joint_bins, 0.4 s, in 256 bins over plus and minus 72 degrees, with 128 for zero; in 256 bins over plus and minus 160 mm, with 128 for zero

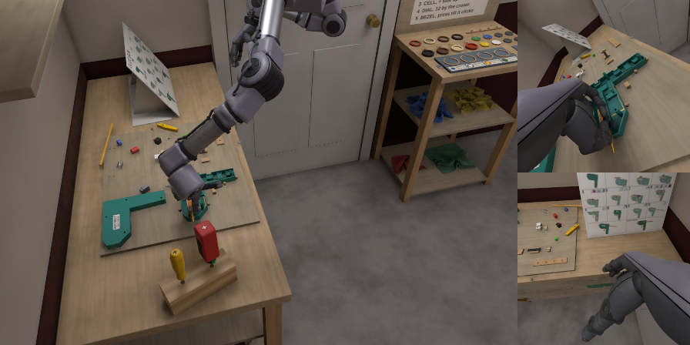R joints -29 1 136 -157 91 -165, 222 -64 1049, -37 44 -82, 92 6 -39, 96, tips 15 -12 123, 26 105 124, 5 106 125, -16 106 122, -40 102 103. L joints -25 65 61 124 -63 -111, 206 624 923, 0 0 -100, -55 84 0, 1, tips 15 -34 108, 22 -55 110, 5 -45 65, -12 -42 57, -28 -39 52. Torso joints 730. Base. Camera -227 1400 1846, 20 -70 -68, -97 -25 -4

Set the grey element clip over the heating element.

128 128 128 128 128 128 255 128 128 128 128 128 128 128 128 128 128 128 128 128 128 128 125 131 130 132 130 128 0 128 128 128 128 128 128 128 128 128 128 128 128 128 128 128 128 128 128 128
